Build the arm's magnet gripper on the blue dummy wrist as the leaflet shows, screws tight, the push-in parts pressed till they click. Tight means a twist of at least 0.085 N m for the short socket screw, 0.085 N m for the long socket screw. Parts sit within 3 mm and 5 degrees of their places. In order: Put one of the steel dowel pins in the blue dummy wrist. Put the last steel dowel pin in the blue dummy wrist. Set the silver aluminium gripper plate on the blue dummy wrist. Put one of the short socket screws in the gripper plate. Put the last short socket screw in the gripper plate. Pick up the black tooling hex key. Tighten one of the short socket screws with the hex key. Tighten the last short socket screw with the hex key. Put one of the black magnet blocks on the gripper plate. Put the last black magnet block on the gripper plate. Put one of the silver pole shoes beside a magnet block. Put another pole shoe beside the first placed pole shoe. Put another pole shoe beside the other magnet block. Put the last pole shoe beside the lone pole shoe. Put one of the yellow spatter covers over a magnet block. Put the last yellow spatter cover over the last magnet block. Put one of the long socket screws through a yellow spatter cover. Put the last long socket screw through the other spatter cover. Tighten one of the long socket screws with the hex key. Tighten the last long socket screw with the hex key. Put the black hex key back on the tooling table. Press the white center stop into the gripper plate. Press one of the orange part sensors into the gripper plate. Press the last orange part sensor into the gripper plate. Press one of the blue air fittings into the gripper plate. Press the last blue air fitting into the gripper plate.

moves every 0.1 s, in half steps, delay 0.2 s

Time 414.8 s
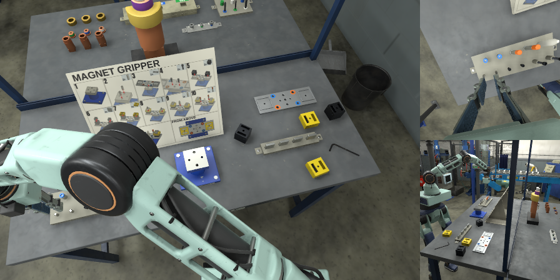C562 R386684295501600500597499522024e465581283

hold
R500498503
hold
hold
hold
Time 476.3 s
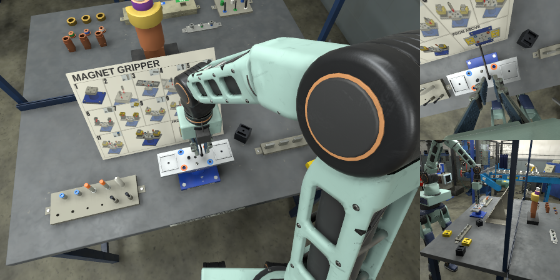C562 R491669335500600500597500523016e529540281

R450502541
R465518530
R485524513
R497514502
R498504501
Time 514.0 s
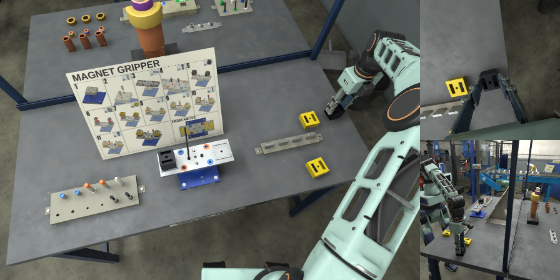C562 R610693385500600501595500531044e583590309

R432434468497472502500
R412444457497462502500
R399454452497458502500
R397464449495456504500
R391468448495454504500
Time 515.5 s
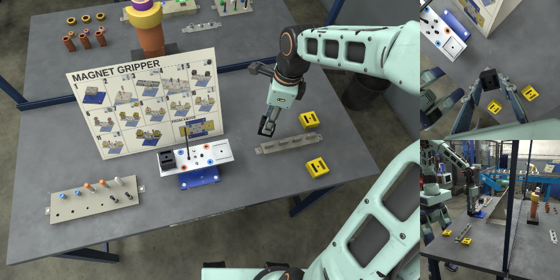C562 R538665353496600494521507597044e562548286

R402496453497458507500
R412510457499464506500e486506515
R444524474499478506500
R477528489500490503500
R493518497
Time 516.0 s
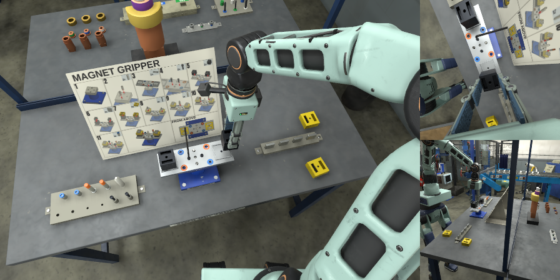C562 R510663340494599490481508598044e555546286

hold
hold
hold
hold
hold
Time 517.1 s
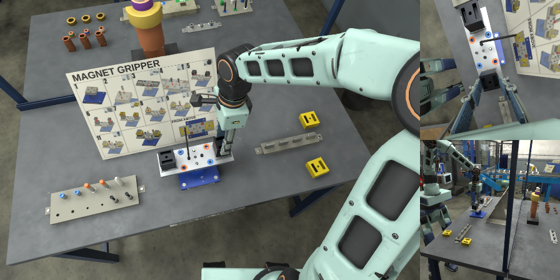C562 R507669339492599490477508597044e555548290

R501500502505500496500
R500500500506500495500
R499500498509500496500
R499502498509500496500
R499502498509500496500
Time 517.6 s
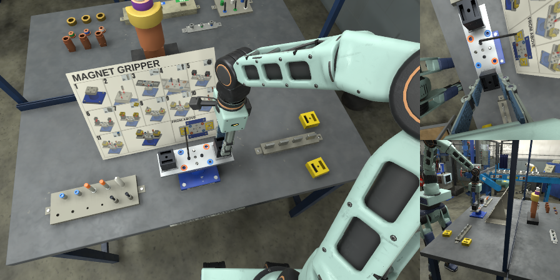C562 R507670339495600493477506597044e554548289

R499502498506500495500
R499502498506500495500
hold
R500498500
hold
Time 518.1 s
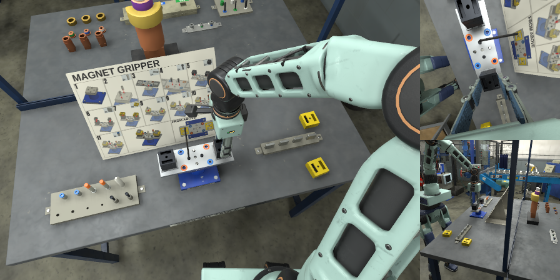C562 R507671338499600500477499597044e550545286

hold
R500500500500500500514
R500500500500500500511
hold
hold
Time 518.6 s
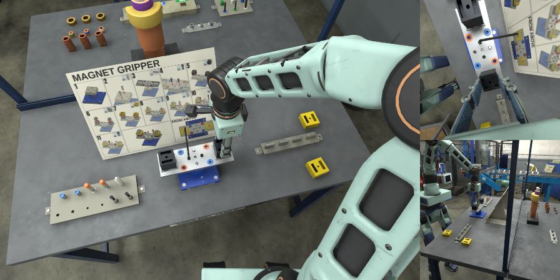C562 R507671338499600500477500597046e550545286

hold
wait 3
R500478500
R503454500500504500497
R518450504500520500500
R537464513500540500496
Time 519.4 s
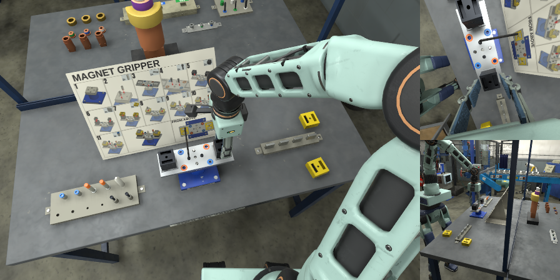C562 R507669338499600500477500597055e550544285

R560494521500564500500
R576520527499584498496
R580536526497590500500
R582544527500590500496
R583548526502590499500
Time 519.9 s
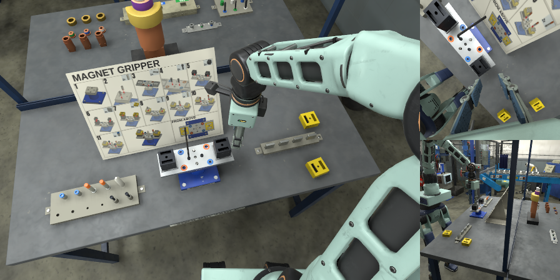C562 R519664342499600500524500597045e550541279

R583552526500590497497
R579560527499586498500
R565562522502574499500
R545558514502550499500e513528535
R521546505502522499500e510524527
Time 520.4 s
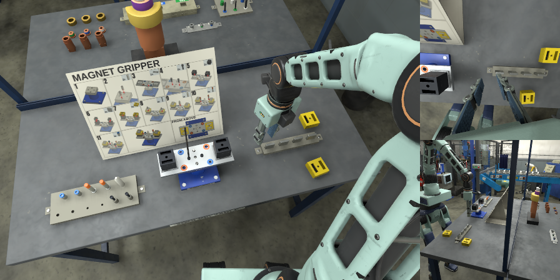C562 R542678349499600500589501546038e554546288

R507526503e503512515
R500508500502500499500
hold
hold
hold
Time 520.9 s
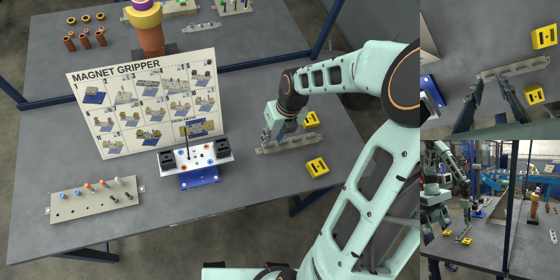C562 R548688351500600501597500523038e556551294

hold
hold
R500514500
R498530501
R498536501
R500530500
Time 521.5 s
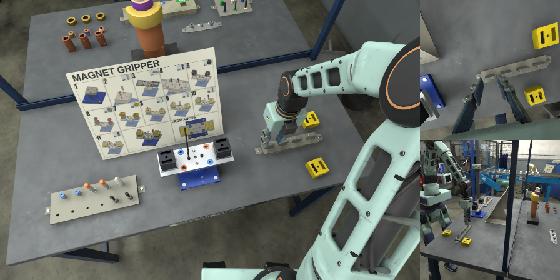C562 R548690350500600501597500523038e556552294

R500516500
hold
hold
hold
hold
hold
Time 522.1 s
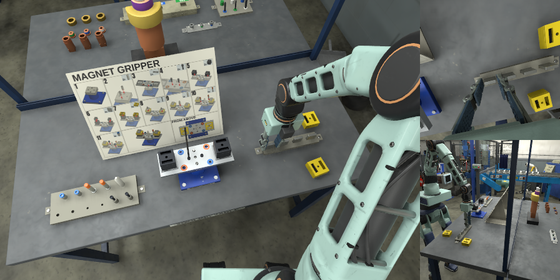C562 R548695351500600501597500523038e556555298

hold
R500500500500500500484
hold
hold
hold
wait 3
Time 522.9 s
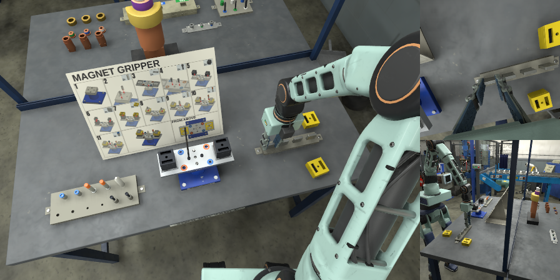C562 R548695351500600501597500524029e556555298

R500500500500500500504
hold
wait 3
R500480500
R500454500
R496424498
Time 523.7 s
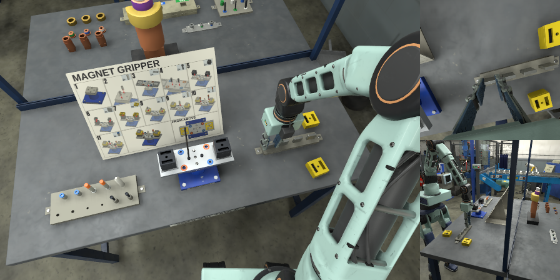C562 R548695351500600501597500523029e556555298

R488404497
R463402490
R436412482
R413428479
R399442477
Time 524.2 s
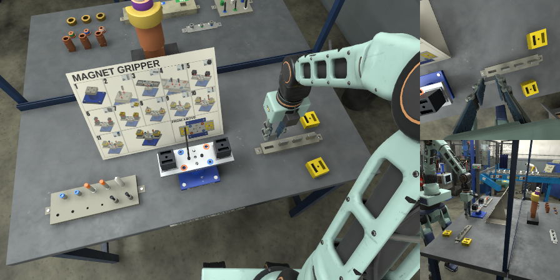C562 R544674350500600501597500523029e552544285

R395456475
R392464474
R388468472
R388470472
R390470474e473500497
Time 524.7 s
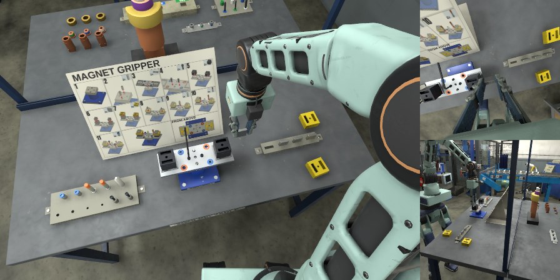C562 R517659344500600501597500523029e540537276

R391470472e475502503
R390474471
R391484472
R395502475
R408518478
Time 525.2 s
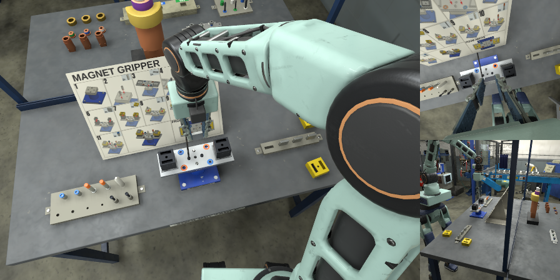C562 R486651337500600501597500523029e531537275

R438534486
R473544493
R494540499
R500528500
R500516500
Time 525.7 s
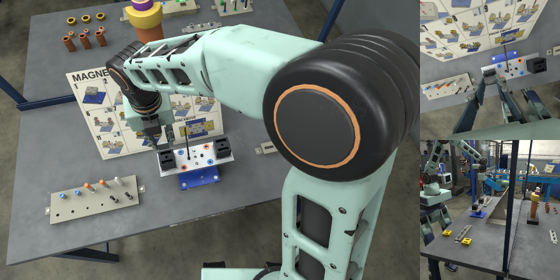C562 R466657332500600501597500523029e522542283

hold
R503500500500502500500
hold
R500498500
hold
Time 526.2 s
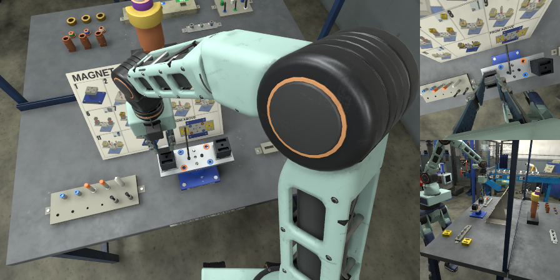C562 R466661332499600501597500523029e522543285

hold
hold
R500506500
R500512500
R500512500
R500510500
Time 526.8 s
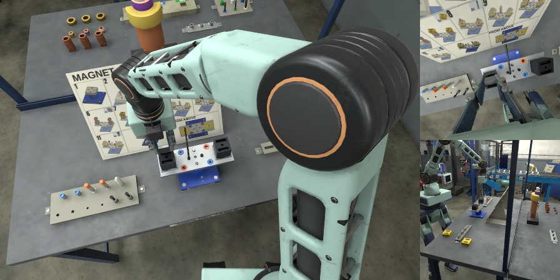C562 R466662332500600501597500523029e522543285

hold
hold
hold
hold
R500508500
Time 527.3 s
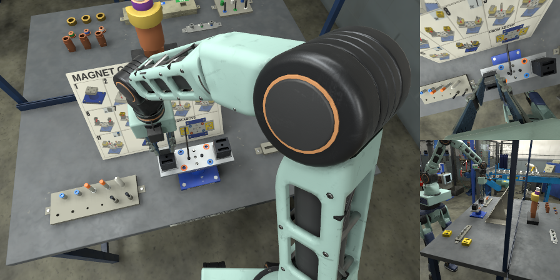C562 R466663332500600500597500523029e521544286

R500514500
R500510500
hold
hold
R500500500500500500514
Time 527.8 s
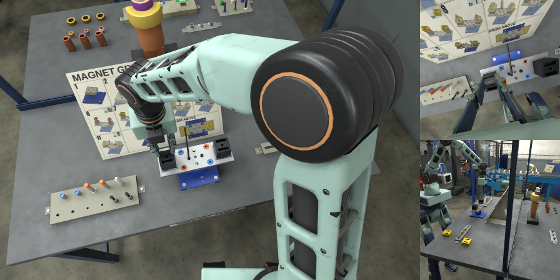C562 R466665332500600501597500523029e521544287

R500500500500500500508
hold
hold
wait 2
R500478500
R503456500
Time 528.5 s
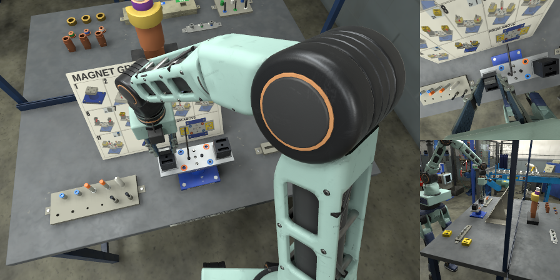C562 R466665332499600501597500523037e521544287

R518444504
R541446512
R573466519
R601494523
R612516528
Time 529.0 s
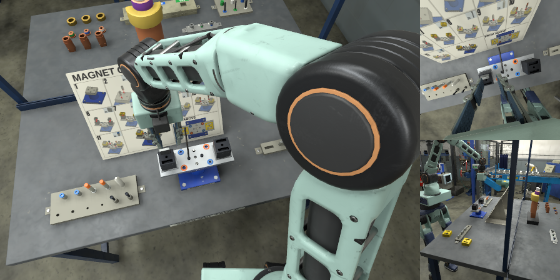C562 R472653334499600501597500523037e525540280

R613526530e543500501
R613530530
R615532530
R614534528
R612534528
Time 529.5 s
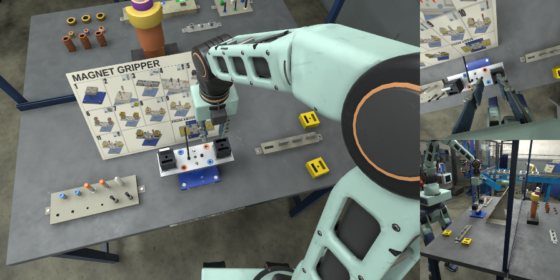C562 R503659341499600501597501523037e536538277

R610534526
R612534528
R610536529
R607540529
R603548527
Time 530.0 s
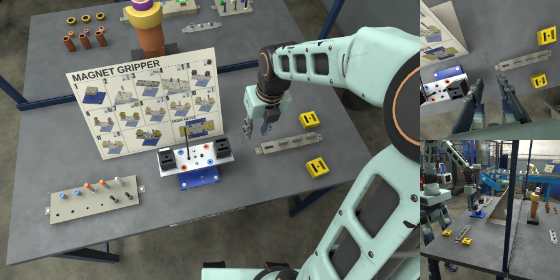C562 R535668348499600500597501523037e547541281

R594558524
R569566517
R543566511e531538537
R518556504e518530529
R506544501e506522523
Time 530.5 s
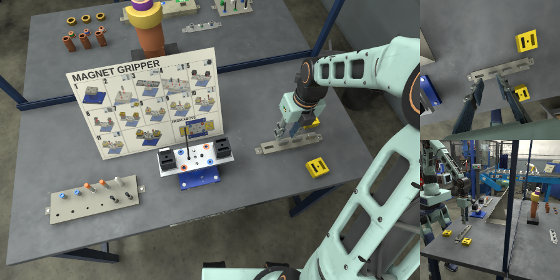C562 R559684353499600500597501523037e560551291

R497534500
R497530500
R500518500
hold
hold
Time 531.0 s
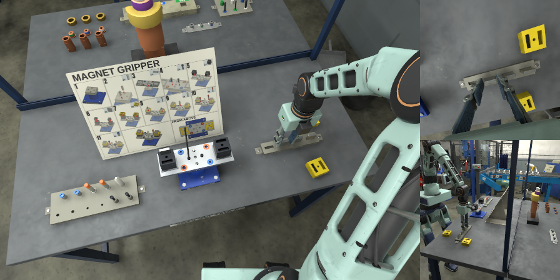C562 R560695353500600500597500523037e563557297

hold
R500500500
hold
hold
R500500500500498500485
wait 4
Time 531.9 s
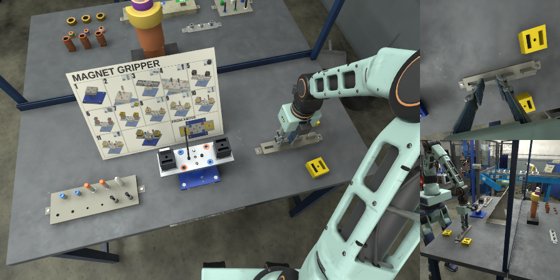C562 R560695353500600501597500523030e563557297

hold
hold
R500500500500500500504
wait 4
R500478500
R497454500
R489426495
R477406492
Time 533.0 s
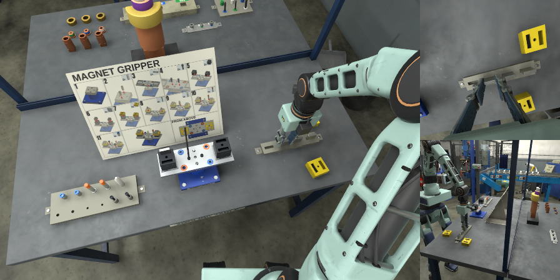C562 R560693353500600501597500523029e563556296

R450406482
R421420473
R405440470
R395450467
R393458464
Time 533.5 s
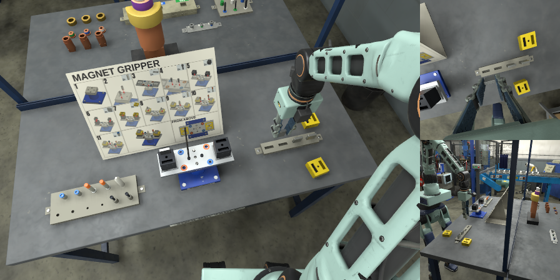C562 R550671350500600501597500523029e555544283

R393462464
R393464464
R393466464
R390466464
R391466462
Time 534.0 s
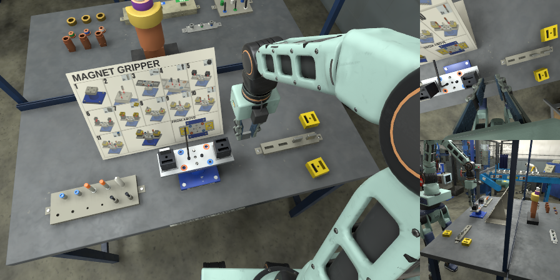C562 R520659341500600501597499523029e541537273

R393466464e477496492
R394468466
R392476467
R390488464
R406514469
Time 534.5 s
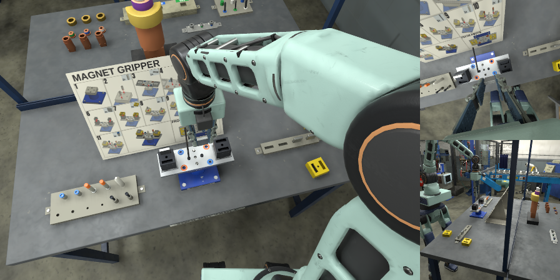C562 R490650332500600501597500523029e533535270

R429536477
R462544488
R488542497
R500536500
R502530499
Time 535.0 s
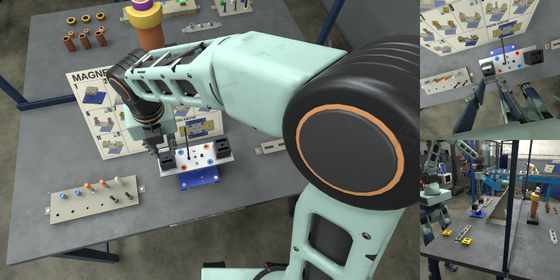C562 R467654325500600500597500523029e525538277

R500516500
hold
hold
hold
hold
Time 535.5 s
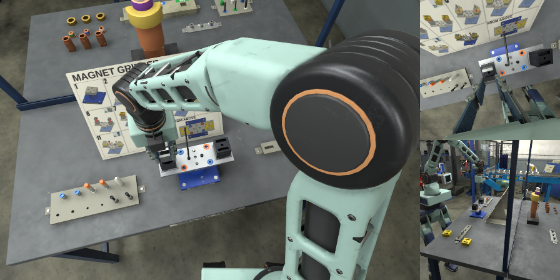C562 R467661325499600501597500523029e523540281

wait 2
R500506500
R502512499
R502514499
R500510500
hold
R500502500
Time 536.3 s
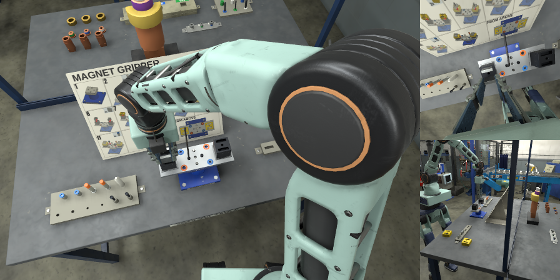C562 R467663325500600500597500523029e523541281

hold
hold
R500506500
R500514500
hold
hold
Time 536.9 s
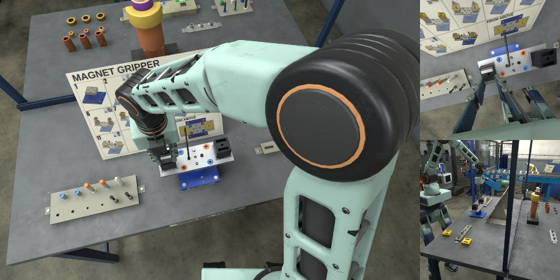C562 R467665325499600501597500523029e523541282

hold
R500500500502500499515
R500502500502500499508
hold
hold
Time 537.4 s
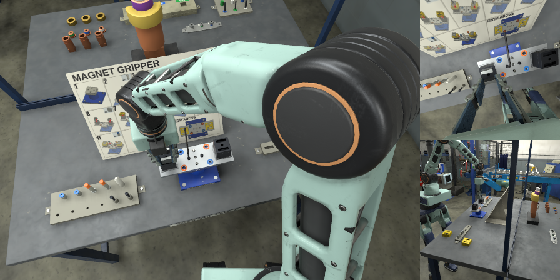C562 R467665325500600501597500523040e522542283

hold
hold
R500476500
R503452500
R524442505
R549446516
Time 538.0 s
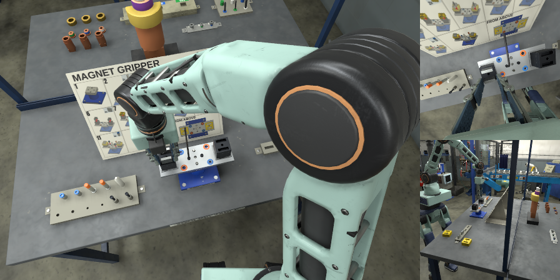C562 R467662326500600501597500523037e523541282

R583472529
R607500536497500500500e544492486
R619518538
R617526539
R616532537
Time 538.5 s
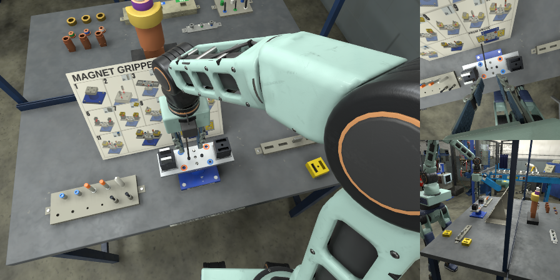C562 R488654331500600501597500523037e531536273

R616534537
R617534539
R613532537
R617532539
R617532539
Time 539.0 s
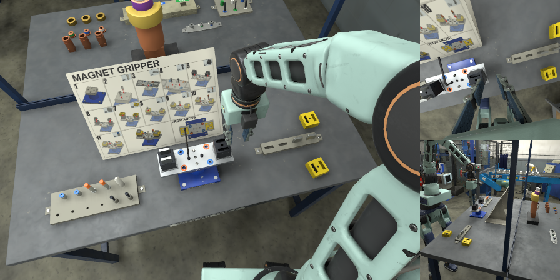C562 R520663341500600500597500524037e542538276

R616534537e555526529
R616536537
R613540537
R607548536
R591560530
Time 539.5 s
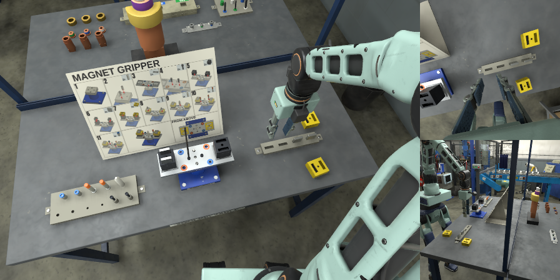C562 R556674351500600500597500524037e559547285

R575568525
R542564514
R514552505
R498540501
R498534501
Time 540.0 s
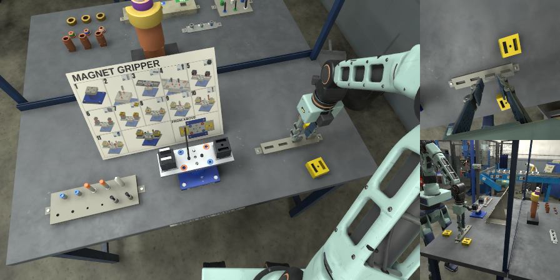C562 R573691356500600500597500524037e569558295

R500518500
R500504500
hold
hold
hold
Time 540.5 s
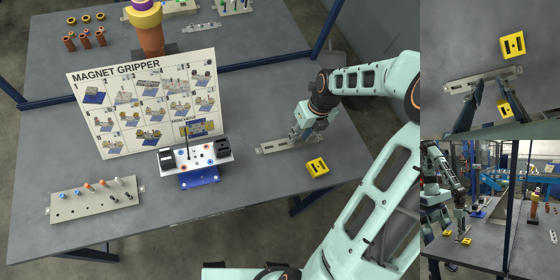C562 R573695356500600500597499523037e569560297

hold
hold
R500500500500500500485
hold
hold
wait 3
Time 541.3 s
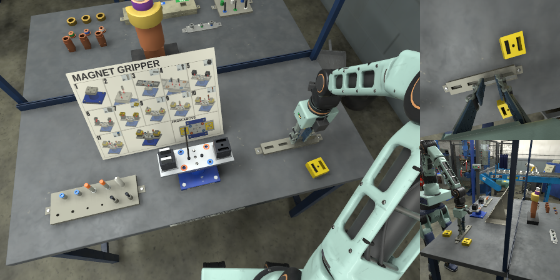C562 R573695356501600501597499524029e569560297

hold
R500500500500500500504
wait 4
R500480500
R493456497
R469434491
R439424485
R417428481
